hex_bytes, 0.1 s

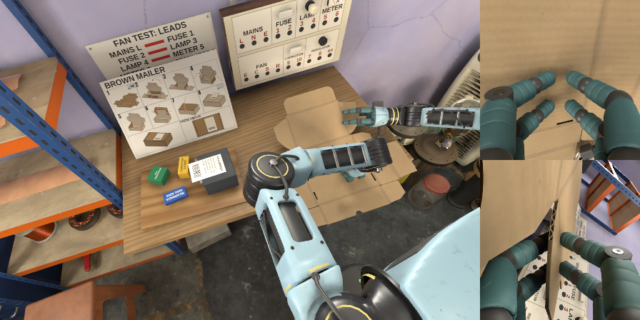R 286 705 633, -100 2 10, -7 -82 -56, 0, tips 19 -8 128, 19 7 127, -19 5 127, -19 -9 128. L 262 752 459, -2 91 41, -27 -40 88, 10, tips 19 14 131, 19 -12 130, -19 -14 131, -19 14 131. Base. Camera 1559, -10 82 56, 99 12 0

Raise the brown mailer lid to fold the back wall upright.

80A84D7EF7C7832733FFF8007F480B80082080E80081E8118007DA81A800800800800800800E50800800800800800800800800800800800800800800800
